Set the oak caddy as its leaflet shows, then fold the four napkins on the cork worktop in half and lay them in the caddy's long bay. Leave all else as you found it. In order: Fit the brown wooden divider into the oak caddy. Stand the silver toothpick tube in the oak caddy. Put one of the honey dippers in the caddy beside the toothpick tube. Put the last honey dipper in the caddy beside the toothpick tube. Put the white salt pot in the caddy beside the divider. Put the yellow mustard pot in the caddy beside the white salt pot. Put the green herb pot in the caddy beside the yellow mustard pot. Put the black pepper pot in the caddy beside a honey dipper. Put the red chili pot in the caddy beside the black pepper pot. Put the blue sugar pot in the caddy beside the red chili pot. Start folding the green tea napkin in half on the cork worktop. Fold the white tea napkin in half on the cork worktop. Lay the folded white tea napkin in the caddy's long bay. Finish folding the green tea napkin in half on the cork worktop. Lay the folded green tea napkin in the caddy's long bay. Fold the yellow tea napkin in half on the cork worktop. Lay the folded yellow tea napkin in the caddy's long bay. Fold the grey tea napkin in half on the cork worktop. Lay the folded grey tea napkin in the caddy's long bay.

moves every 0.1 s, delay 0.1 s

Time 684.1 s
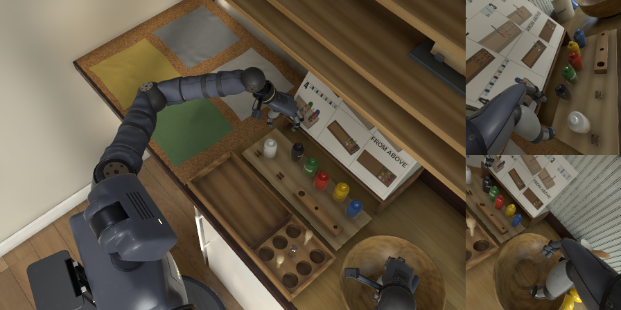C560 R594781320500600500556500583069t515505624i524589625m506589626r490540566l479539559e546762234 L541803451500600500400500508058t515490624i523417625m506417625r490460566l479461559e440774457

hold
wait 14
L498500498
L496500496
L492501492
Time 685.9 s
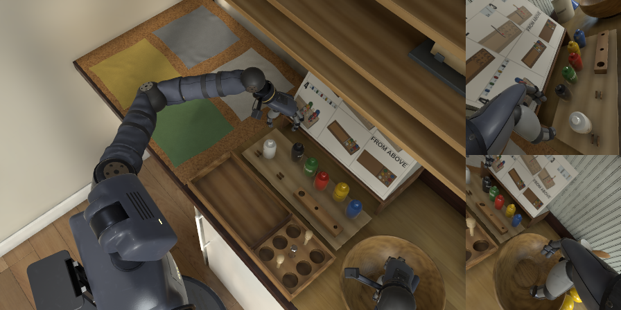C560 R594781320500600500556500583069t515505624i524589625m506589626r490540566l479539559e546762234 L541803451500600500400500508058t515490624i523417625m506417625r490460566l479461559e440774457

L489501488
L487502485
L486502483e487497502
L487503484e487496502
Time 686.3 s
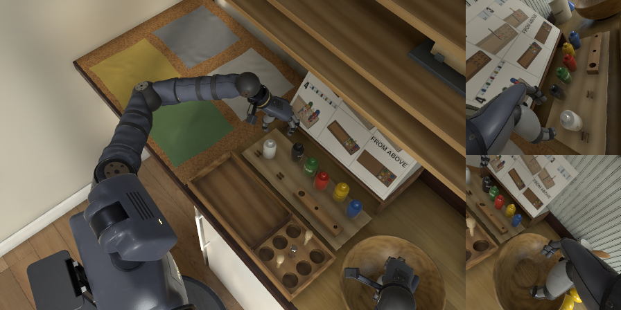C560 R593781320500600500556500583069t515505624i524589625m506589626r490540566l479539559e546762234 L536803446500600500400500508058t515490624i523417625m506417625r490460566l479461559e436775458

L488505487500500500500t500499500i500501500m500501500
L491510491
L495512495i501500500m501500500
L498514498t500499500i500501500m500501500
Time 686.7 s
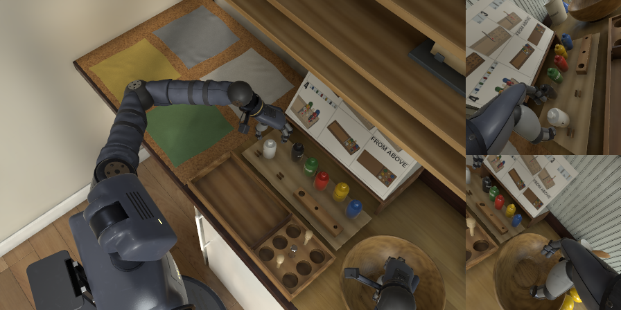C560 R593781320500600500556500583069t515505624i524589625m506589626r490540566l479539559e546762234 L531807440500600500400500508057t515489624i523417625m506417625r490460566l479461559e430774458

L500515499m500500501
L500514499t500494500i500502500m500502500r500500499l500500499
L500512500t500499500i500501500m500501500l501500500
L500509500
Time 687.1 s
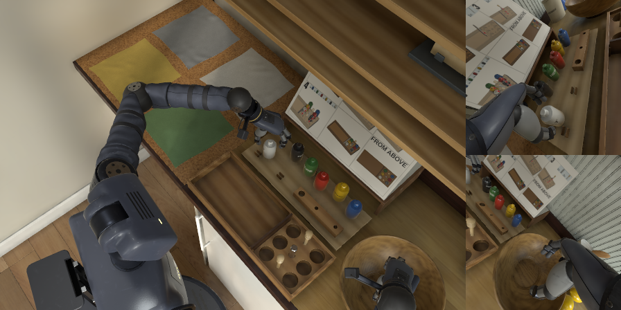C560 R594781320500600500556500583069t515505624i524589625m506589626r490540566l479539559e546762234 L531812440500600500400500508053t515486624i524419626m506418625r490460566l479461559e429776458

L500505500l500500501
L500502500
hold
hold
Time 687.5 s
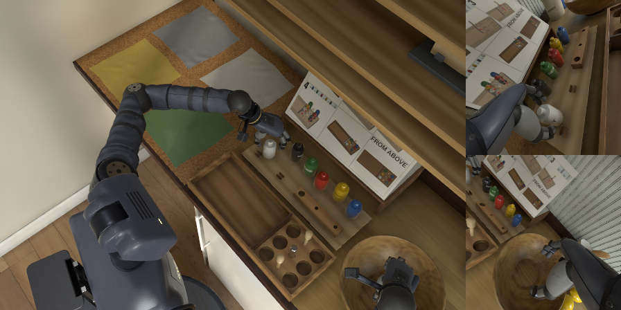C560 R594781320500600500556500583069t515505624i524589625m506589626r490540566l479539559e546762234 L531815440500600500400500508054t515487624i524419626m506418625r490460566l479461560e429777458

Lr500500501
Lt500496500i500504500m500504500
Lt500495500i500505500m500505500
Lt500495500i500505500m500505500
Lt500496500i500505500m500505500
Lt500496500i500505500m500505500
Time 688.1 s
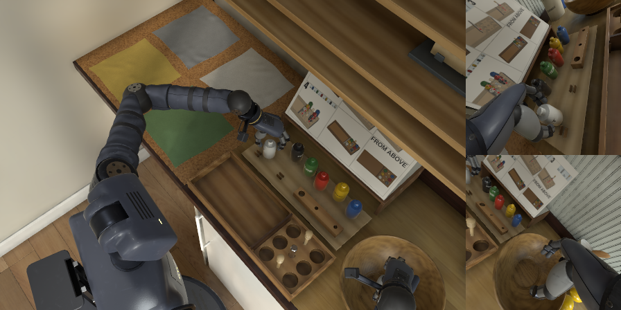C560 R594781320500600500556500583069t515505624i524589625m506589626r490540566l479539559e546762234 L531815440500600500400500508045t515483624i524423626m506423625r490460566l478461560e429777458

Li500505500m500505500
Lt500496500i500505500m500505500
Lt500497500i500502500m500501500r500500499
Lt500490499i500504499m500503499r500500498l501500498
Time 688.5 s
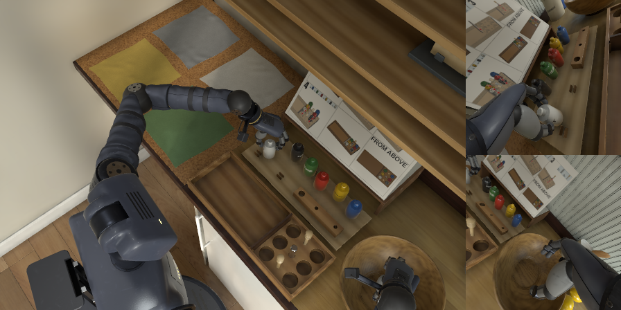C560 R594781320500600500556500583069t515505624i524589625m506589626r490540566l479539559e546762234 L531815440500600500400500508038t515481624i524428626m506428626r490460566l478461560e429777458

Lt501484497i499507498m500506498r500500497l501500497
Lt501483496i499508498m500507497r500500497
Lt501487497m500507498r500500497l501500497
Lr500500497
Lr500500497l500500498
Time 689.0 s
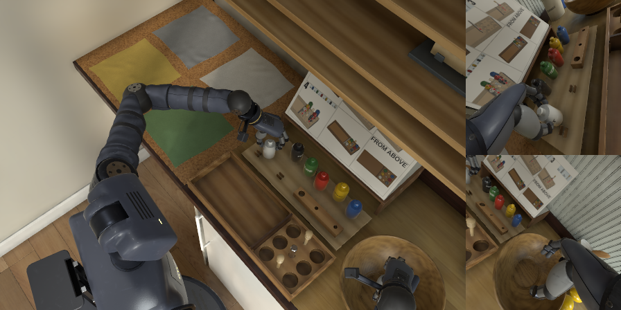C560 R594781320500600500556500583069t515505624i524589625m506589626r490540566l479539559e546762234 L531815440500600500400500508035t515479624i524429625m506428625r490460563l479461557e429777458

Li499507499r500500497l500500498
hold
L499498500r500499497l500499498
L499495500
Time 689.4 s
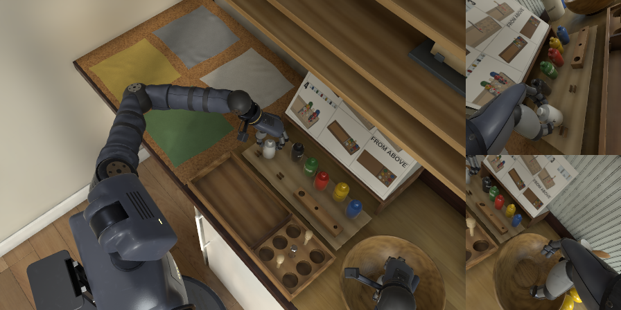C560 R594781320500600500556500583069t515505624i524589625m506589626r490540566l479539559e546762234 L531815440500600500400500508036t515479624i524429626m506428625r490460559l479461554e429777458

L500491500
L500487499r499499499l500499498
L499482499
L498477498
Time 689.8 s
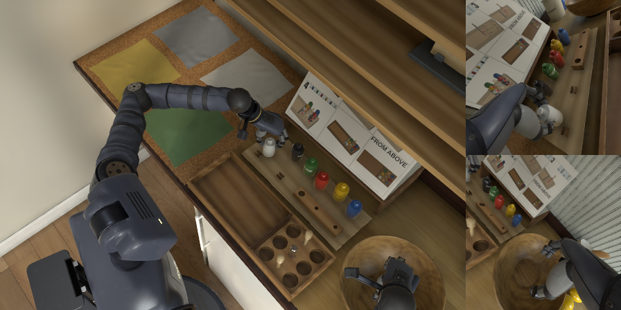C560 R594781320500600500556500583069t515505624i524589625m506589626r490540566l479539559e546762234 L531810440500600500400500508036t515479624i524429626m506428625r490459557l478459552e430775458

L497474496t501485497i499508498m500507498r500499499l500499499
L496473493t502484497i499509498m500508498
L496476487t502482496m500509497r500498499
L496481478i499509498
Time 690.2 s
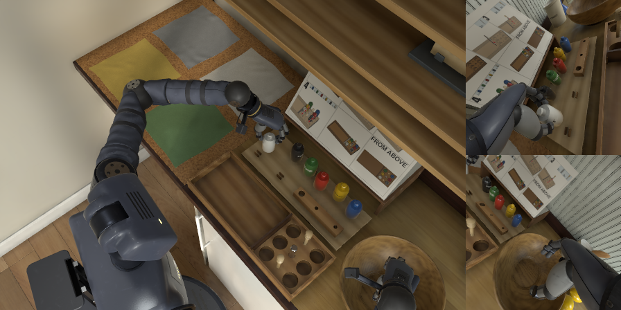C560 R593781320500600500556500583069t515505624i524589625m506589626r490540566l479539559e546762234 L530800438500600500400500508035t515479624i524429625m507429625r490458556l478458551e431772459

L497488468
L498494460
L499498456
L499499454e520500497
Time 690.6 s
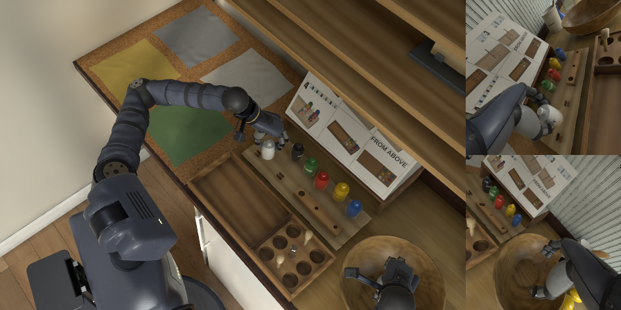C560 R593781320500600500556500583069t515505624i524589625m506589626r490540566l479539559e546762234 L528795423500600500400500508035t516479624i524429625m507429625r490457556l478458550e436772458

L499500454e523500496
L498500454
L498499453
L499499453
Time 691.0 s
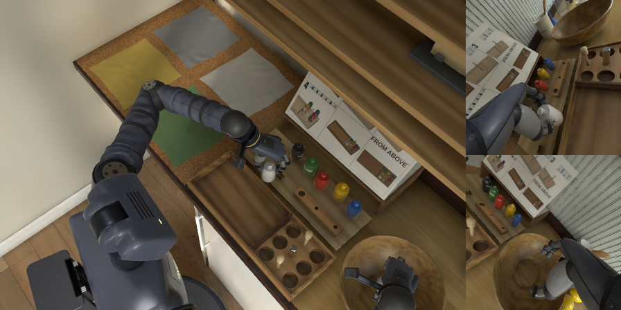C560 R593781320500600500556500583069t515505624i524589625m506589626r490540566l479539559e546762234 L528795403500600500400500508035t516479624i524429625m507429625r490457556l478458550e448773455

L499500454
L499500454
L498500453
L498499453
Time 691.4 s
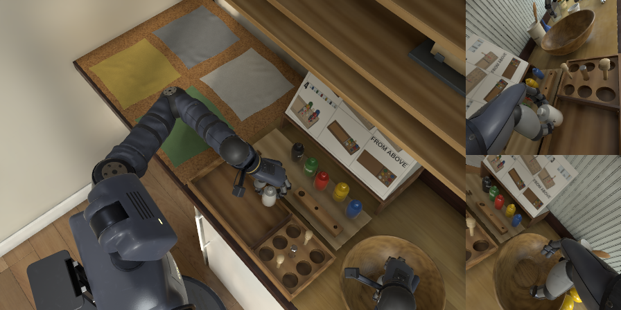C560 R594781320500600500556500583069t515505624i524589625m506589626r490540566l479539559e546762234 L528795386500600500400500508035t516479624i524429625m507429625r490457556l478458550e459774451

L497499454
L497499454e537495475
L497501457
L497503462
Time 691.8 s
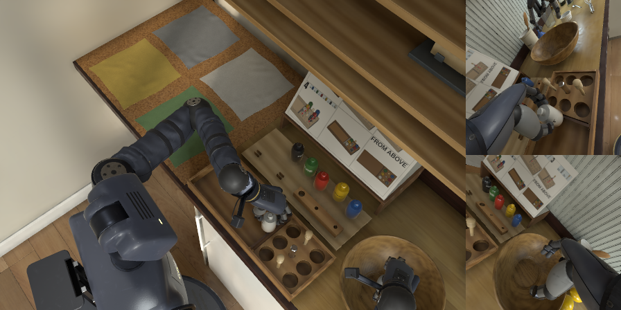C560 R594781320500600500556500583069t515505624i524589625m506589626r490540566l479539559e546762234 L527795366500600500400500508035t516479624i524429625m507429625r490457556l478458550e476773441

L497507471
L498511480
L499515490
L499517497
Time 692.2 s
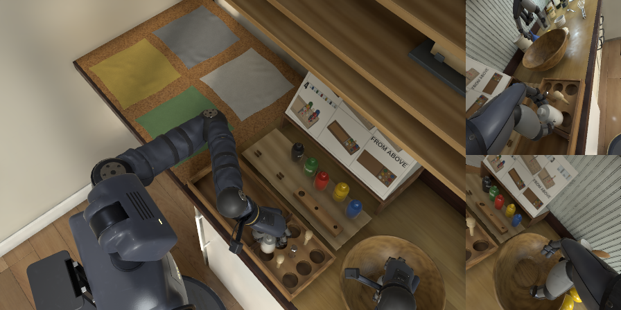C560 R594781320500600500556500583069t515505624i524589625m506589626r490540566l479539559e546762234 L526799352500600500400500508035t516479624i524429625m507429625r490457556l478458550e486775431

L499517500
L500515500
L500511500
L500506500
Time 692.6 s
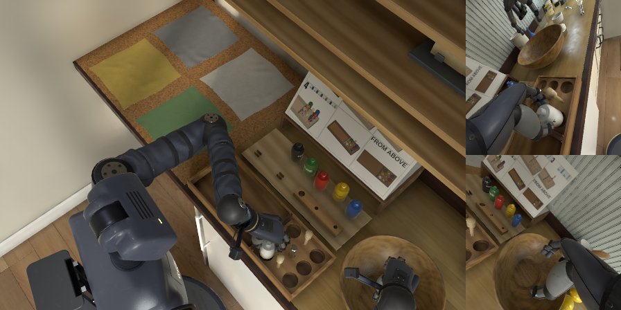C560 R593781320500600500556500583069t515505624i524589625m506589626r490540566l479539559e546762234 L526805352500600500400500508035t516479624i524429625m507429625r490457556l478458550e485779431

hold
hold
L499500501
hold
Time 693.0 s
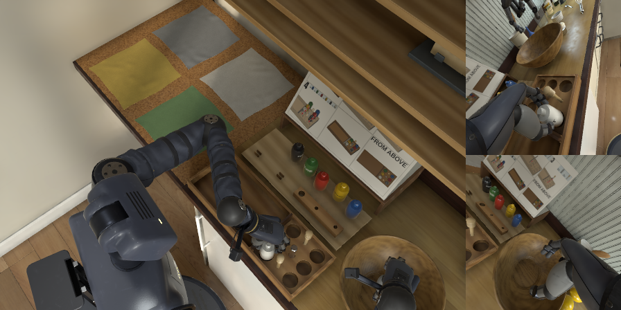C560 R594781320500600500556500583069t515505624i524589625m506589626r490540566l479539559e546762234 L526807352500600500400500508035t516479624i524429625m507429625r490457556l478458550e484780431

L500500500
hold
L500501500
L500503500
L499504500
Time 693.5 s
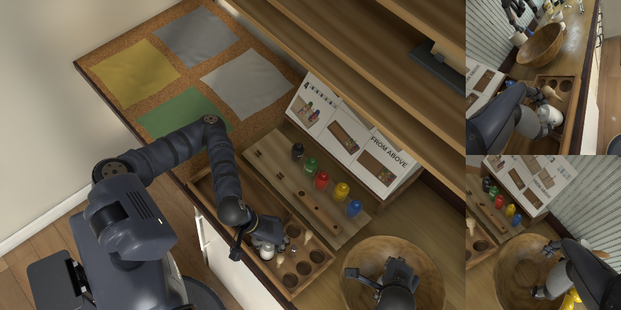C560 R594781320500600500556500583069t515505624i524589625m506589626r490540566l479539559e546762234 L526808352500600500400500508035t516479624i524429625m507429625r490457556l478458550e484780431

L499504500
L500504500
L500503500
hold
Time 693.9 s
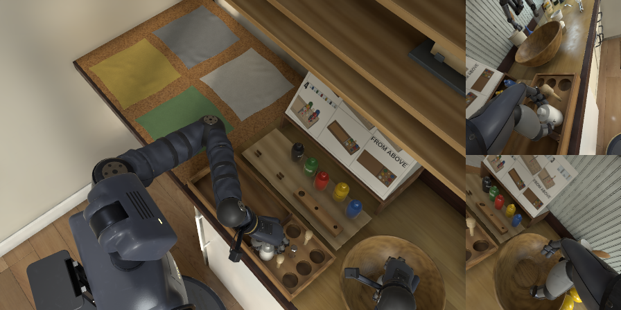C560 R594781320500600500556500583069t515505624i524589625m506589626r490540566l479539559e546762234 L526809352500600500400500508035t516479624i524429625m507429625r490457556l478458550e484781431

hold
L500500500
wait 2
L499501500
hold
L500503500
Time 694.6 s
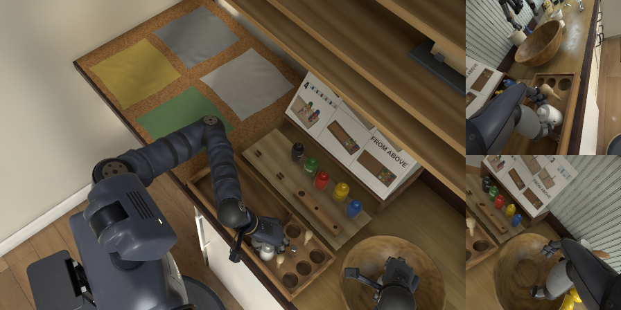C560 R594781320500600500556500583069t515505624i524589625m506589626r490540566l479539559e546762234 L526810352500600500400500508035t516479624i524429625m507429625r490457556l478458550e484781431

L500505500
L500506500
L500506500
L500506500
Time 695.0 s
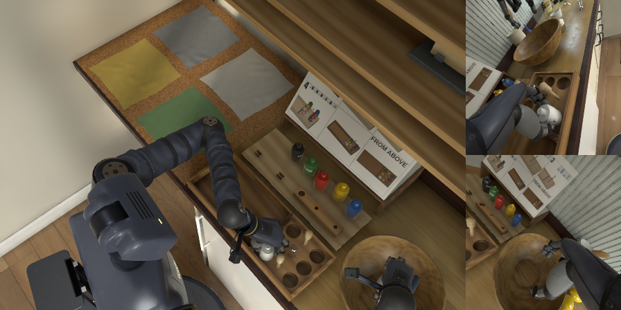C560 R594781320500600500556500583069t515505624i524589625m506589626r490540566l479539559e546762234 L526813352500600500400500508035t516479624i524429625m507429625r490457556l478458550e483783431

L500505500
L500504500
hold
L499502500
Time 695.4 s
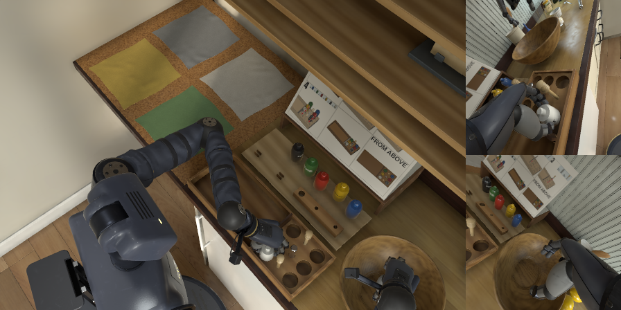C560 R593781320500600500556500583069t515505624i524589625m506589626r490540566l479539559e546762234 L526814352500600500400500508035t516479624i524429625m507429625r490457556l478458550e482784431

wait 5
L500501500
Lt501491498i500504499m499504499
Lt500499500i500500501m500501500
L499501500t500501500i500498500m500498500
R500500500 Lt500502500i500497500m501497500
Lt500503500i500497499m500497500
Lm500498500
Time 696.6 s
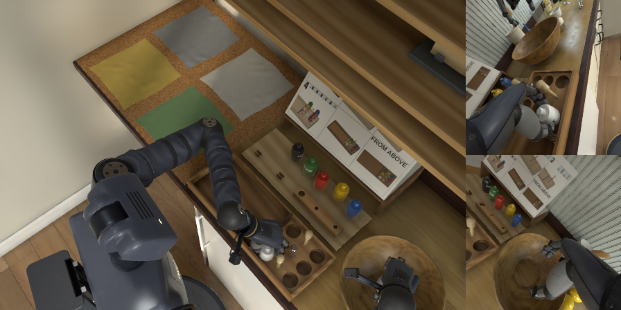C560 R594781320500600500556500583069t515505624i524589625m506589626r490540566l479539559e546762234 L526814352500600500400500508039t516481624i524427626m507427625r490457556l478458550e482784431

Lt500501500i500497500m500498500r500501502l500501501
Li500498500r500504504l501502505
Lt500502500i500497500m500497500r500501505l500501504
L500499500r500501503l501501506
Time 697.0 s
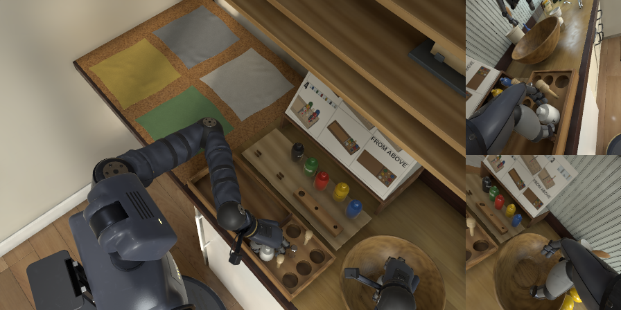C560 R594781320500600500556500583069t515505624i524589625m506589626r490540566l479539559e546762234 L526815352500600500400500508045t515483624i524423625m507423625r490460560l478460554e482784431

Lr500499504
Ll501501504
Lr500499503l500500502
L500499500r500500502l500500501
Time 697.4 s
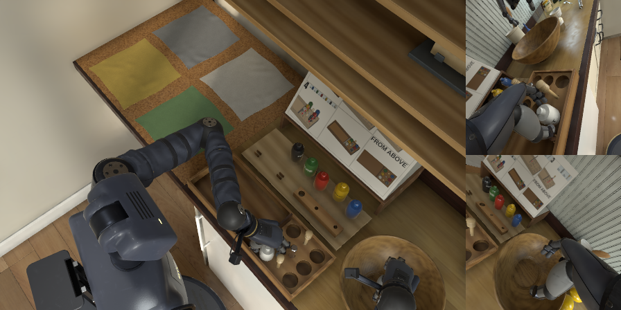C560 R594781320500600500556500583069t515505624i524589625m506589626r490540566l479539559e546762234 L526814352500600500400500508048t515485624i524422625m507422625r490459563l479461559e482784431

L500497500
L500494501r500501501
L500489500r500501501
L500484500e505488500
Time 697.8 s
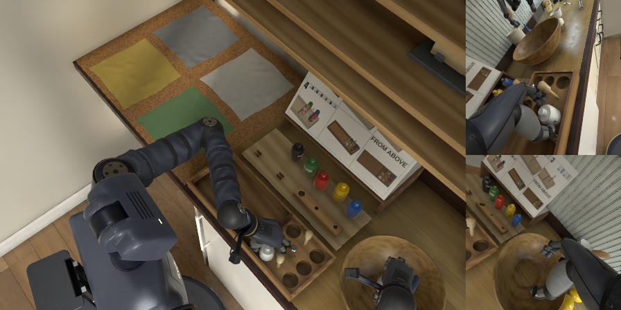C560 R594781320500600500556500583069t515505624i524589625m506589626r490540566l479539559e546762234 L526812352500600500400500508048t515485624i524422625m507422625r490459565l478460559e483783431

L500480500
L499477500
L499474500
L500475500
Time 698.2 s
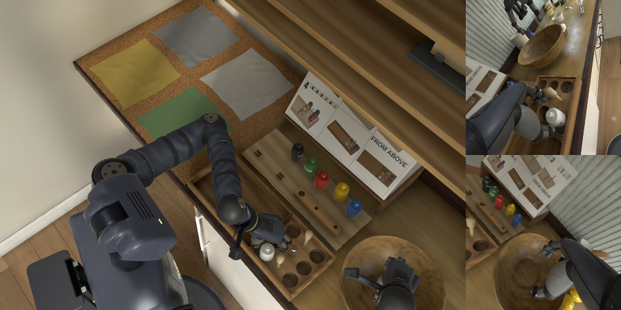C560 R594781320500600500556500583069t515505624i524589625m506589626r490540566l479539559e546762234 L526802352500600500400500508048t515485624i524422625m507422625r490460566l478460559e486776431

L500480500
L500486500
L500492500
hold
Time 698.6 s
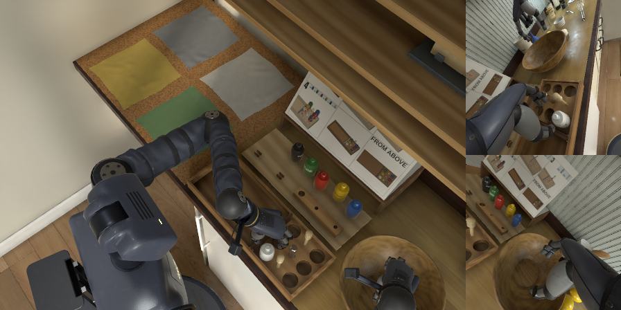C560 R594781320500600500556500583069t515505624i524589625m506589626r490540566l479539559e546762234 L526796352500600500400500508048t515485624i524422625m507422625r490460566l478460559e487773430

hold
hold
L504500504
L509500508i500499500m500499500
L517499514
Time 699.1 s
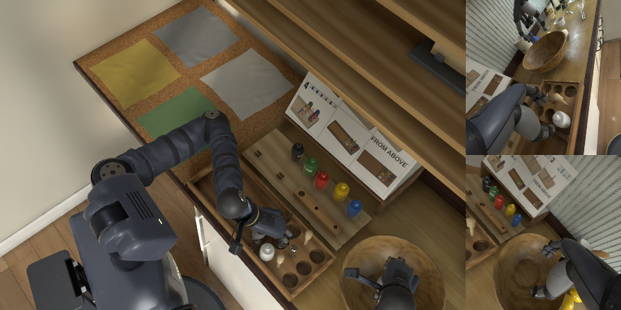C560 R594781320500600500556500583069t515505624i524589625m506589626r490540566l479539559e546762234 L527795353500600500400500508048t515485624i524422625m507422625r490460566l478460559e486773431

L524499520t500501500
L531499526
L535500529i500499500m500499500
L537500530e491497510
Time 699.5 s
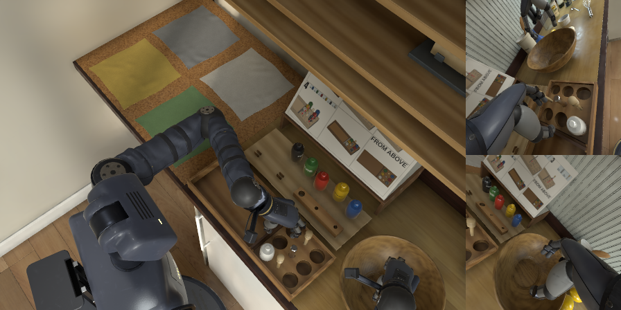C560 R594781320500600500556500583069t515505624i524589625m506589626r490540566l479539559e546762234 L538795362500600500400500508050t515486624i524421625m507421625r490460566l478460559e482773435

L537500530t500501500i500499500
L537499530
L536499530t500502500i500499500m500499500
L536499530
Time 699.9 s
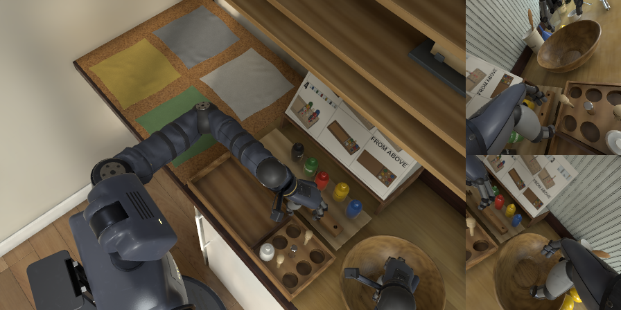C560 R594781320500600500556500583069t515505624i524589625m506589626r490540566l479539559e546762234 L554795375499600500400499508051t515486624i524420625m507420625r490460566l478460559e481772437

L537499530i500498500m500498500
L537499530
L536500529
L533502527
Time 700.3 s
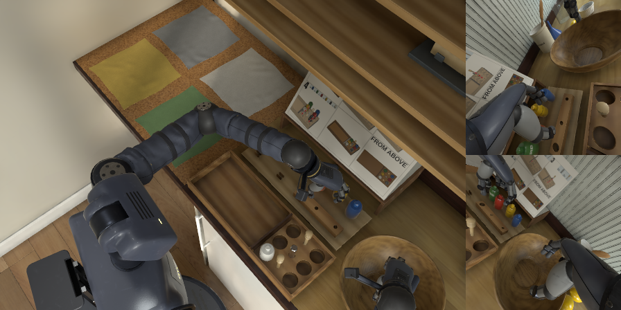C560 R594781320500600500556500583069t515505624i524589625m506589626r490540566l479539559e546762234 L570795388499600500400499508054t515488624i524418625m507418625r490460566l478460559e484771435

L529505523t500501500e508497492
L523510519e506498494
L517513514
L512515510
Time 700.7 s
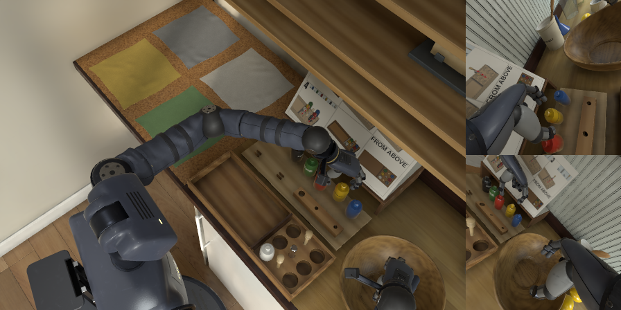C560 R594782320500600500556500583069t515505624i524589625m506589626r490540566l479539559e546762234 L582798398499600500400499508055t515488624i524418625m507418625r490460566l478460559e487770431

L508514507
L505510504
L503506503
L502503501
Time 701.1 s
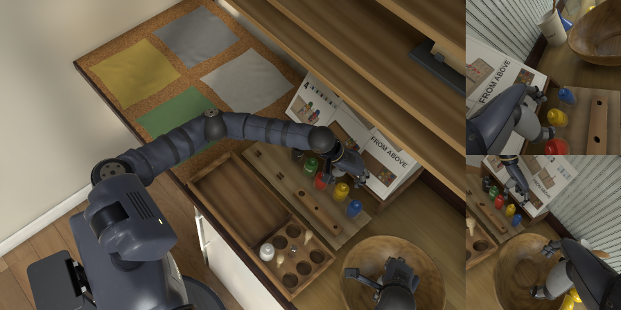C560 R594781320500600500556500583069t515505624i524589625m506589626r490540566l479539559e546762234 L585803401500600500400500508055t515488624i524418625m507418625r490460566l478460559e487772430

L500501500
hold
hold
L500502500
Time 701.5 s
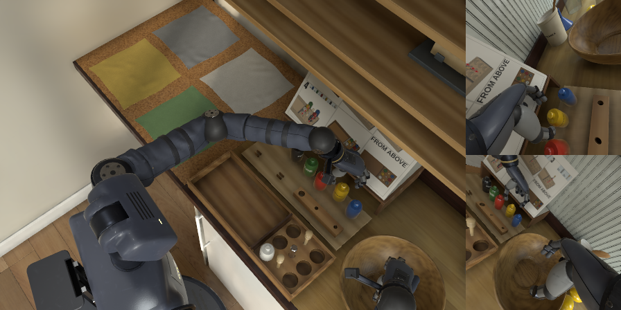C560 R594781320500600500556500583069t515505624i524589625m506589626r490540566l479539559e546762234 L585804401500600500400500508055t515488624i524418625m507418625r490460566l478460559e487772430

L500504500
L500508500
L500511500t500499500i500501500
L499514501t500494500i499503500m499502500r500500499
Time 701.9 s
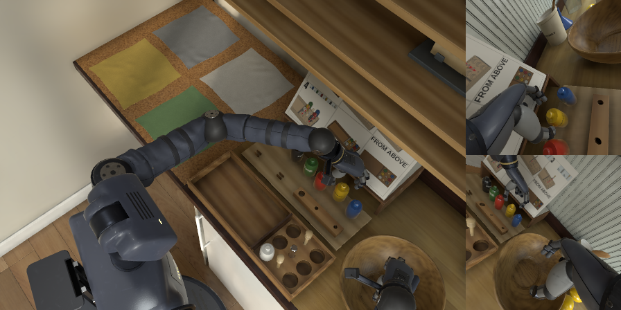C560 R594781320500600500556500583069t515505624i524589625m506589626r490540566l479539559e546762234 L585805401500600500400500508055t515488624i524418625m507418625r490460566l478460559e487773430

L499516501t500499500i499500500m499500500r500500501
L500515500t500495500i500502500m500503500r499500500
L500514500t500502500i501500500m500499500r500500501
L501512501
